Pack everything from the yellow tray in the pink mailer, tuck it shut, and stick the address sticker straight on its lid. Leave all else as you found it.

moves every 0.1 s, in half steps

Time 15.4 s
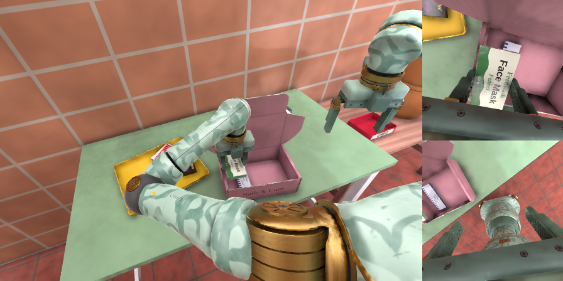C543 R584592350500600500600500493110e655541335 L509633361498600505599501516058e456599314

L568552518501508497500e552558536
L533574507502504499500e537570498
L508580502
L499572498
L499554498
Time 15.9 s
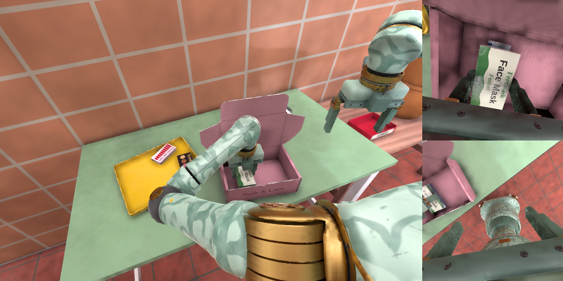C543 R584592350500600500600500493110e655541335 L519652363499600505599500512058e465614315

L499538498
L497522499502500499514
L499510498
L501502497500500500500
hold
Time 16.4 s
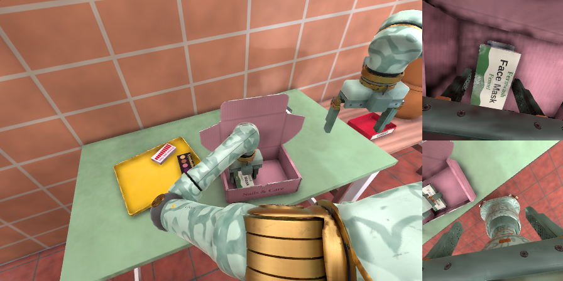C543 R584592350499600500600500493110e655541335 L518656363499600506599500512072e466618312

L500498500
hold
hold
L500482500
L500462500
L499430498e487456528
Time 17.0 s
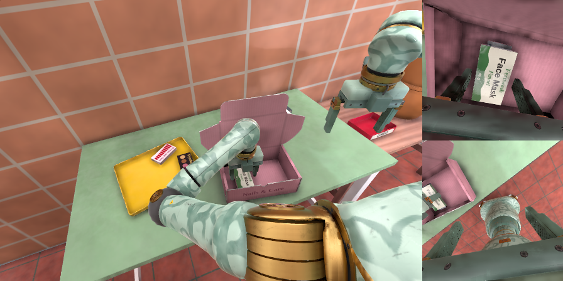C543 R584592350499600500600500493110e655541335 L518651363499600506599500512072e465615314

L495406496e479438530
L467406490502506499500e463432505
L434426483504512500500e450442466
L403458474506520498500e438460421
L387484473506522498500e437468395
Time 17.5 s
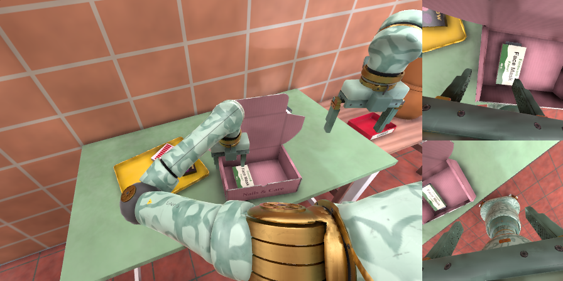C543 R584592350499600500600501493110e655541335 L503633360501600509600499502072e454601310

L392500477506520498500e446462397
L410500482504518500500e457450414
L419500488506518501500e471462428
L409498506507522500500e488502441
L390502525509526499507e505542459
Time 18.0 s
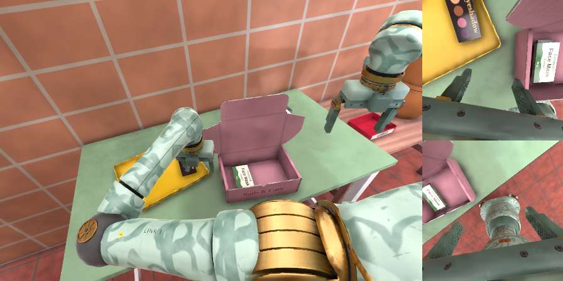C543 R584592349499600500600501493110e655542335 L478633358505599514599497484072e444594288

L386506552509526499500e515548493
L396508574510524501500e521542532
L407508593510524501500e527534564
L413510601510524501500e536534586
L414508607510524501500e545526604
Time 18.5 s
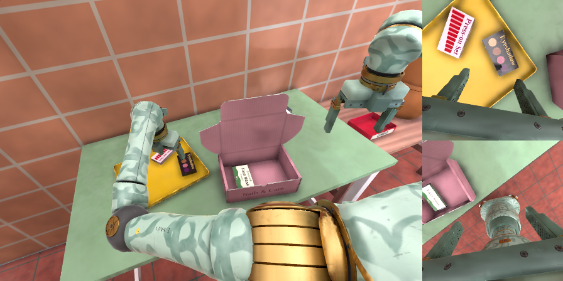C543 R584592350500600500600500493110e655541335 L453636379511598519592497462079e450604297

L419508607510522501500e556512616
L428522599510522501500
L439538587511522502500
L460544559508518505500
L478536533505512504500
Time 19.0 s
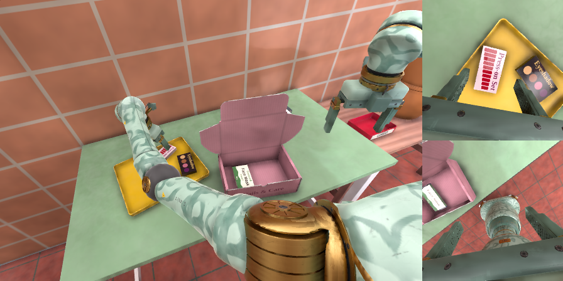C543 R584592350500600500600500493110e655541335 L438644399516596522584498445079e464602323

L491522515
hold
hold
L501496502501500502500
L500498500501500502490
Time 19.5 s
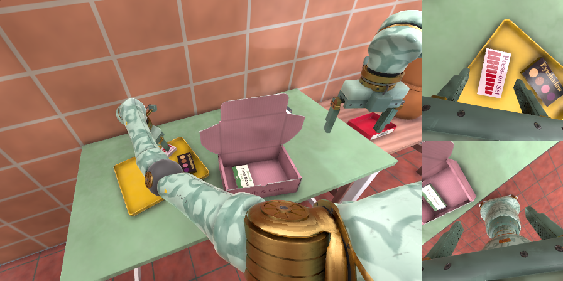C543 R584592350499600500600500493110e655541335 L438646401516596523583500444079e465600325

L503510498
L508524495500500500500
L508538495
L506544494
L502542496
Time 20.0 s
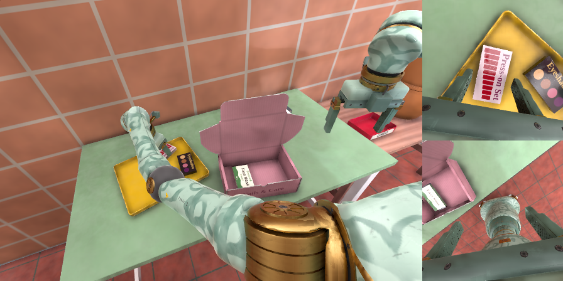C543 R584592350499600500600500493110e655541335 L439654400516596523583500444069e466604323

L501534497500500500489
L500522500
L500512500
hold
hold
hold
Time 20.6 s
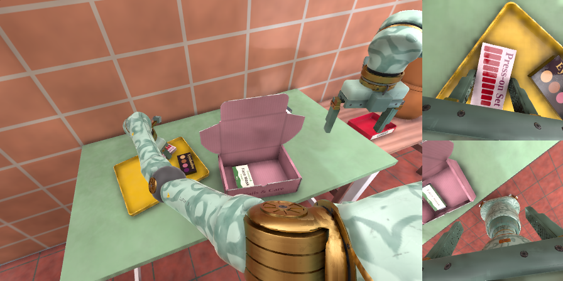C543 R584592350499600500600500493110e655541335 L439659400516596523583500444058e466605324

L502498499500500500496
hold
L501498497500500500496
L499498498
L500492500500500500496
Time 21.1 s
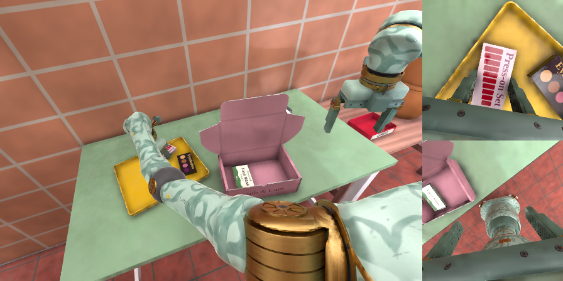C543 R584592350499600500600500493110e655541335 L439659399516596523583500444053e466605324

L500478500
L502454499
L502422496
L512408485500498500500
L533426460499492498500
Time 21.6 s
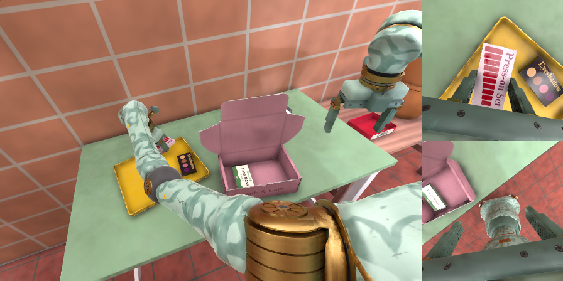C543 R584592350500600500600500493110e655541335 L440645399515596523583501445053e464604322

L555452434499488498500
L568470414499484498500
L579478401498482497500
L585486395497482495500
L588488396497482495500
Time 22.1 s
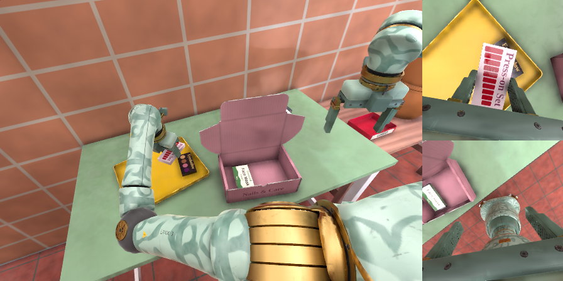C543 R584592350499600500600501493110e655541335 L456636378510596526591502458053e452609295

L591488401498480497500e478492410
L596488410496480498500e487494432
L608492428496478498500e488484463
L618494450496478498500e483464496
L618498476498478497500e483450532
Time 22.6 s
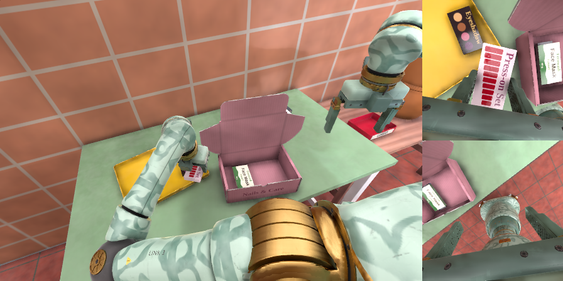C543 R584592349500600500600500493110e655541335 L481634358505596528597501477053e448605281

L609498496498480497500e491452563
L601500506499482498500e511490583
L600500512499482498500e532526594
L602500515499484498500e549540602
L611500517499482498500e564534611
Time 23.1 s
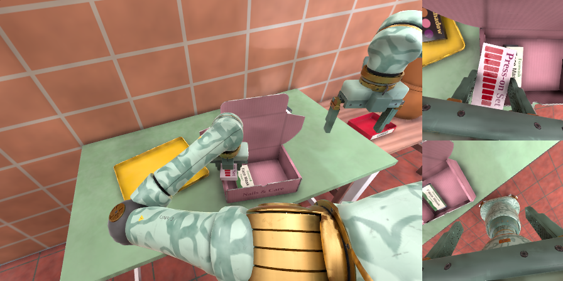C543 R584592350500600500600500493110e655541335 L508633359501596528600501493053e452604302

L621500518499480498500e577524619
L626500519500480500500e588510619
L623502518500480500500e592500610
L597524514502482499500e577508572
L565554508501488497500
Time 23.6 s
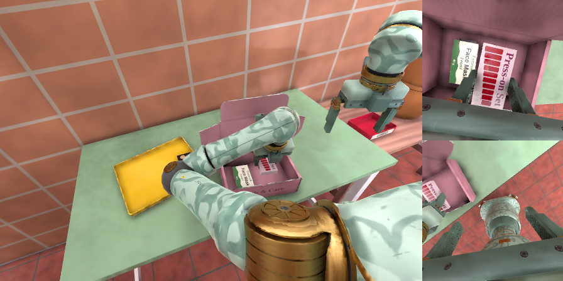C543 R584592350500600500600500493110e655541335 L538635364496596528600501510053e474607330

L533576503
L512586500
L501578497
L496562498e506550458
L496544498
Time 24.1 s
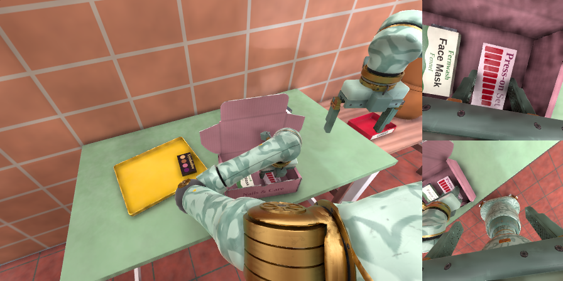C543 R584592350499600500600500493110e655541335 L543654364497596528599500512053e479621323

L499532498500498500514
L500518500
hold
hold
hold
hold
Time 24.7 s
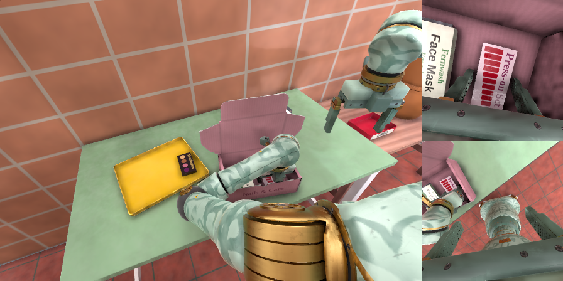C543 R584592350499600500600501493110e655541335 L543658364496596528599500513067e480624321

L499484498
L499460498
L497424499
L494398499
L473394496497500499500
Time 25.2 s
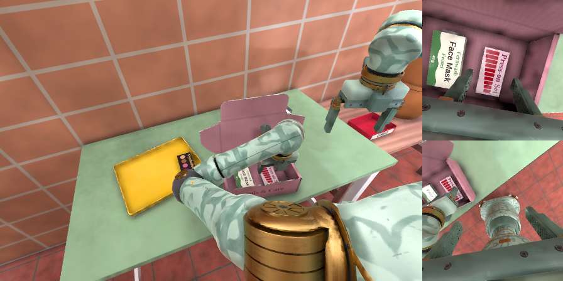C543 R584592350499600500600500493110e655541335 L542642364497596528599500512067e478615328

L446408490496498500500e447420510
L408444483493496500500e425450460
L380478480490494499505e410472420
L367496478489494498500e407476396
L366500479491494497500e415466390
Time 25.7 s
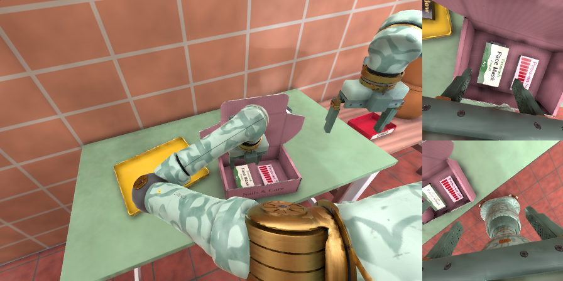C543 R584592350499600500600501493110e655541335 L515632360498598521599499516072e459602316

L366500479492494498500e423450388
L364500480490494499503
L365498482490494499500
L368498490490494499500
L373496517491494501500
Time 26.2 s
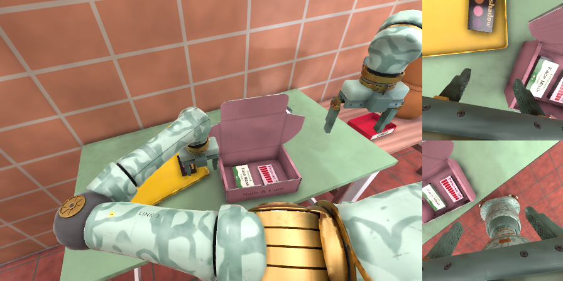C543 R584592349499600500600501493110e655541335 L479633357498599511598499522075e442580290

L381496548493494500506
L396504579492492498500
L422516593489492498500
L473542591489494498500
L518562579491496501500
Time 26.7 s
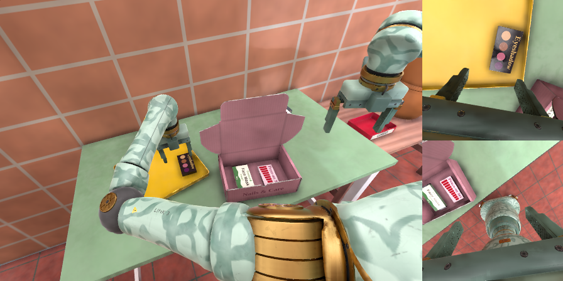C543 R584592350500600500600500493110e655541335 L461638377501600502596499528081e449595302

L533562555495498503500
L525544531498498501500
L513522513
L508506505501500502500
hold
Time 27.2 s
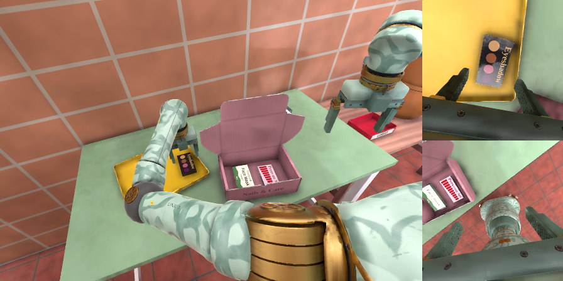C543 R584592350500600500600500493110e655541335 L465646382500600500596500530081e456603311

hold
L499510503500500500496
L495522503500500500491
L493530504
L496530505
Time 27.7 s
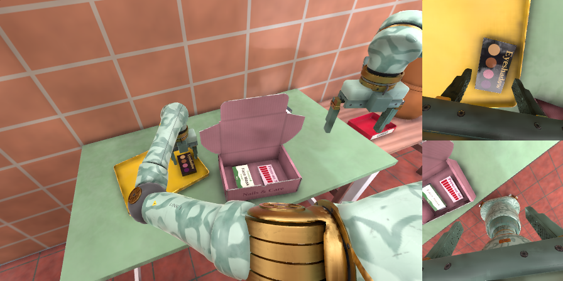C543 R584592350499600500600500493110e655541335 L464651383500600500596500530072e457605311

L497528502
L500522500
L500520500
L500520500
L499518498
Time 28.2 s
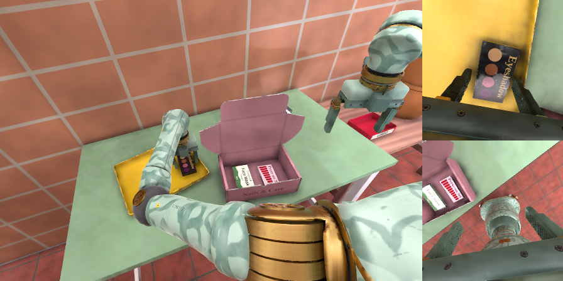C543 R584592350499600500600500493110e655541335 L464657384500600500596500529072e459608311

L500514500502500499490
L500510500
L502506499
hold
hold
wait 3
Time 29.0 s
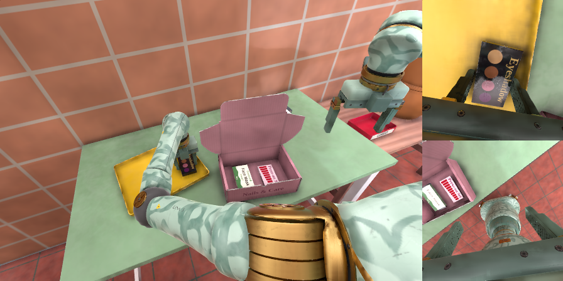C543 R584592350499600500600500493110e655541335 L464659384500600500596500529062e459609311

L499500498500500500496
hold
L502500499500500500496
hold
L502492499
L500476500
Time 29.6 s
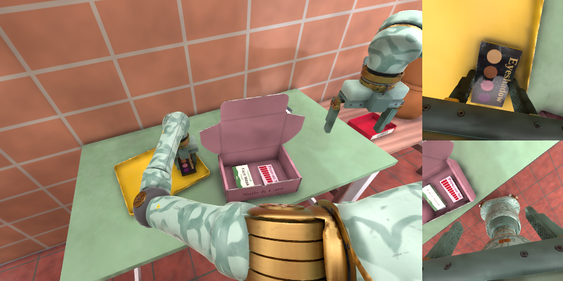C543 R584592350500600500600500493110e655541335 L464658384500600500596500529058e459609311

L499446498
L500412496e485466507
L490394478500502500500
L478400447498504501500
L488426418497504499500
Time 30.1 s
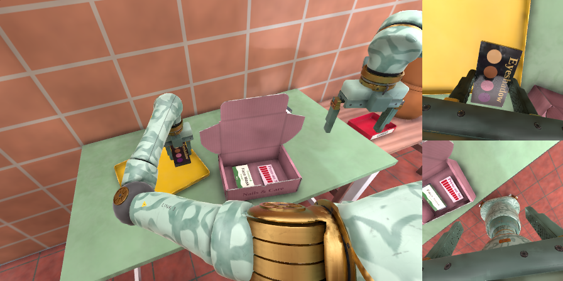C543 R584592350499600500600500493110e655541335 L461637377499600501596501528058e452598308

L524456397499506498500
L566480398497508499500
L597492414497508499500
L615500443496506498500
L626502474498506497500
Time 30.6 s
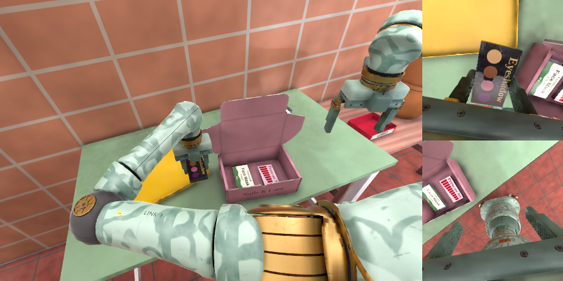C543 R584592349500600500600500493110e655541335 L481633357499600500597501522058e444585294

L631502501498506497500
L633500514499506498500
L633498519499508498500
L631498518e571538599
L631498518500506500500e577528598
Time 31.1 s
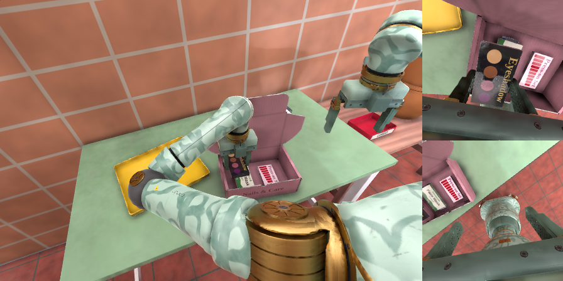C543 R584592350500600500600500493110e655541335 L515633361500600500599500517058e457599317

L631500518500506500500e584518594
L621508518501506497500e583518577
L605526516501504497500e581530555
L573548510501504497500e562548522
L535574503e538566490
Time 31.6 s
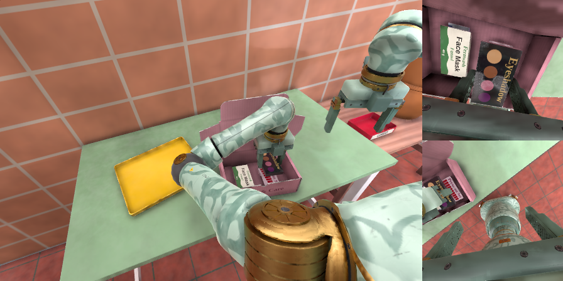C543 R584592350500600500600500493110e655541335 L542640364500600500599500512058e478605334

L509580499e518570469
L499572498e512562466
L497552499e510544472
L497538499
L499524498501500502513
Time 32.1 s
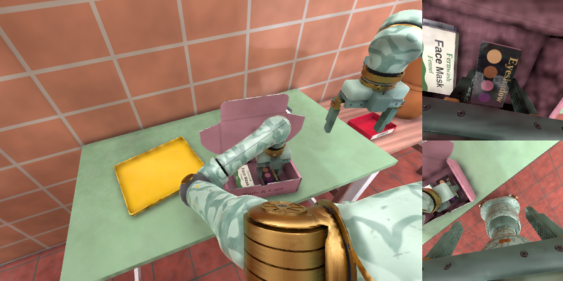C543 R584592350499600500600501493110e655541335 L542655364500600500599500512059e482619327

L499510498
hold
hold
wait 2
L499488498
L499474498
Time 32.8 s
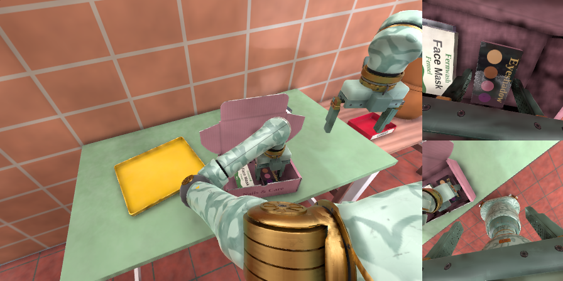C543 R584592350499600500600500493110e655541335 L542655364500600500599500512071e482619327

L500448500
L502428499
L500418500e488438534
L499420498e489434531
L501438497e489440524
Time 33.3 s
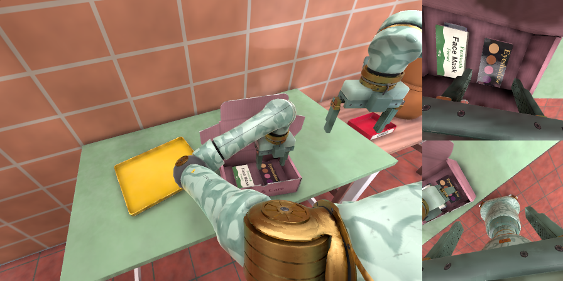C543 R584592350499600500600500493110e655541335 L542638364500600500599500512071e479605335

L502460499e491454515
L502482499
hold
hold
hold
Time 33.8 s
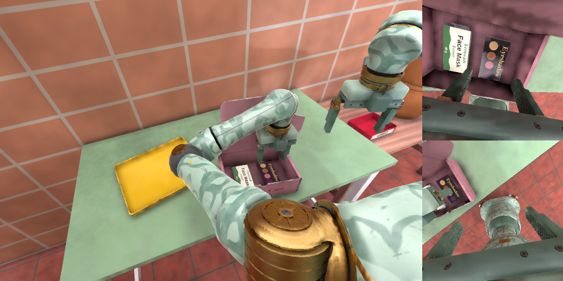C543 R584592350499600500600500493110e655541335 L542633364500600500599500512071e478599337

B499502504
B495508516
B488515534
L493498497 B482522550
B478528562
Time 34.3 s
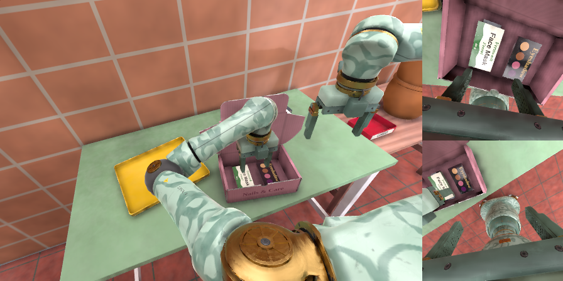C543 R566592345499600499600501504110e642541338 L522633355499600500597501523071e465599324

B477530567
B477530567
B479527561
B482523550
B488515535
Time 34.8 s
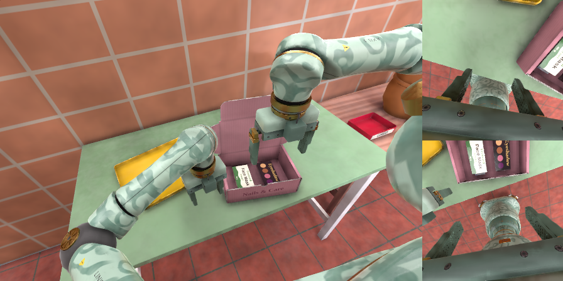C543 R531592329500600500597500525110e605541339 L486633330500600500590500543071e436599286

B495507516
hold
hold
hold
hold
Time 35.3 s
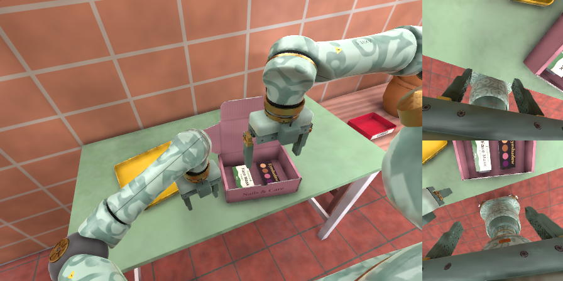C543 R529592329500600500597500526110e601541339 L484633328500600500590500544071e433599281

hold
hold
R514494507498508501497 L497492507502508499500
R530484517498518501487 L490482514503518498495
R557472533495534503500 L481464526505534497500e496480505
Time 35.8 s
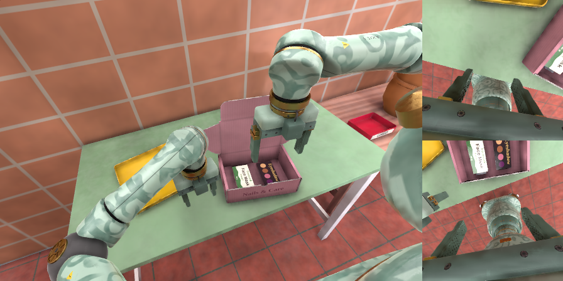C543 R533590331499600499598501518097e604541339 L483630331501600501593499536066e433599281

R578462547493548504490 L474452538508546497492e497470509
R593454557492558505500 L471442547509556496500e496464512
R598452560492562505489 L469440551509560496495e497462514
R598452563492564505500 L466438550509562496500e500458514
R597456566491564504490 L466436550509564496496e504462517
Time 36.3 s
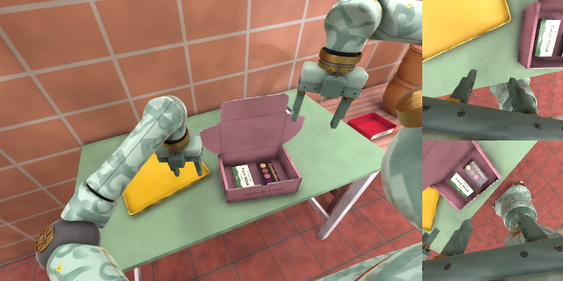C543 R557578346491599493593506465066e629541336 L475615343506600506599495485052e432590284

R585474569492564503500 L470438550511564495500e507464519
R566494574492564503489 L474442552511564495495e512466523
R543522582493564504500 L484450556511562495500e519466530
R525548586492564505490 L496462557509562496495e528472537
R507570593492564505500 L515476560509562496500e544486546
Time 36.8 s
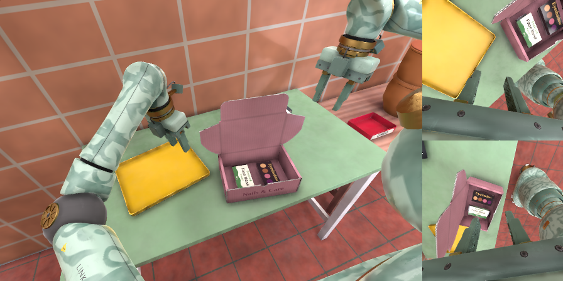C543 R570583367482598493559504419045e640546334 L471603357515599507575494434042e437581291

R496580593493564504490 L531486563511562495496e554492551
R489584590493560504500 L545496566511562495500e566498555
R489580583495556503497 L550502567512562497494
R492560565497542502500 L552506566512560497500
R494536542499528503500 L548504560511554498500
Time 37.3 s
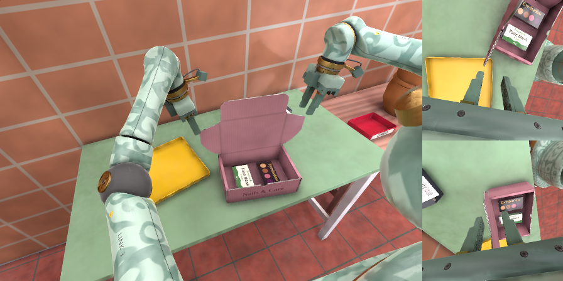C543 R569601387477597496516499401032e635558340 L482602374523597504529497404032e455579305

R496516519501514502500 L537504543508542497500
L526502526506526498500
L513502513504512500500
hold
hold
hold
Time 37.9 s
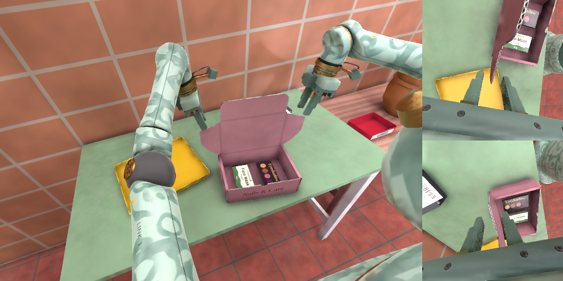C543 R569603389476597497512500401032e634560341 L487603379524597503512500401032e466577310

hold
hold
R501496497
hold
L499498498
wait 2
R496510498 L502512496
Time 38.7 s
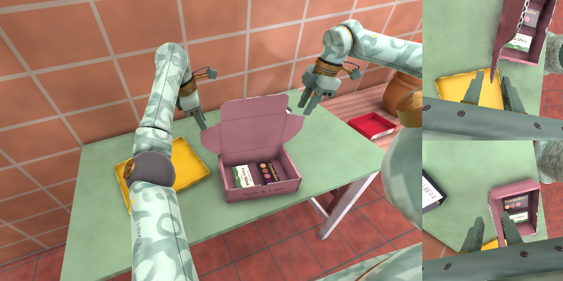C543 R569602389476597497512500401032e634560341 L487603379524597503512500401032e466577310

R493524500500498500500 L503526493
R490540499 L507544496
R489548498 L509552499
R489544498 L512546500
R492532498500500500483 L509532499500500500483
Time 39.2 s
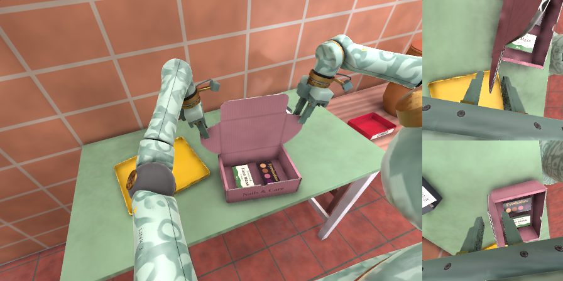C543 R566612389476597497513500401032e633565342 L489613379524597503512500401032e465585309

R495516496 L506516498
L502506499
hold
R502498499500500500485 L502498499500500500485
L502498499
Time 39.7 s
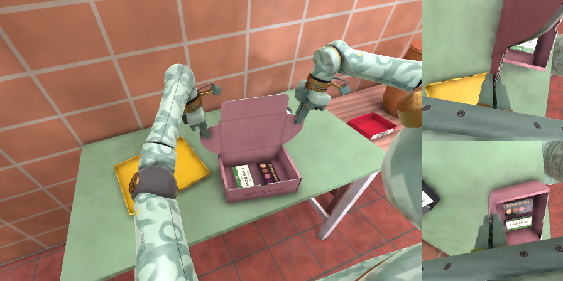C543 R566614388476597497513500401002e633566342 L489616379524597503513500401002e465587309

R501500497500502500500 L501498497500498500500
R501500494500514500500 L500498493500488500500
R500500488500528500500 L502498489500472500500
R500500481501546502500 L505498482498454501500
R498500478500560500500 L509498477498440501500e467526478
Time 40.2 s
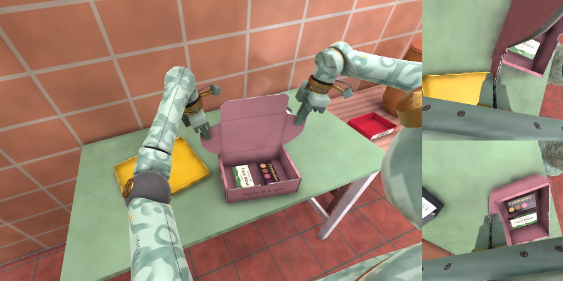C543 R566614386476597501494500400002e636567341 L490615377523597508531501405002e461589307

R493500474500570500500 L513500475497430499500
R490500473500576500500 L515500476497424499500
R487500475500578500500 L519500478496424500500
R485500476500578500500 L523498480494424499500
R482500479500578500500 L524500485494422499500
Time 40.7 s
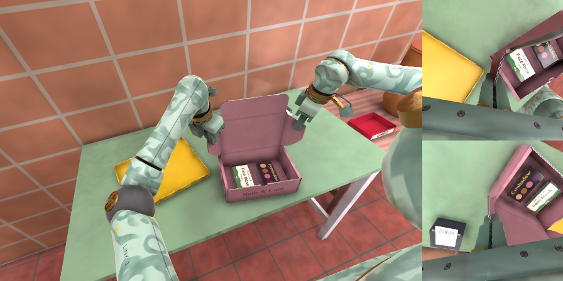C543 R563614380482597516433500425002e638568340 L494616371514597522583501444002e453592302

R478500481501576502500 L525500487494422499500e502480506
R476502482506576501500 L525502487497424499500e505482508
R478504484509572503500 L526504485502428499500e504482507
R482508479518560505500 L523508480511440498500e494492499
R488512474526544507500 L517512475519454497500e485508488
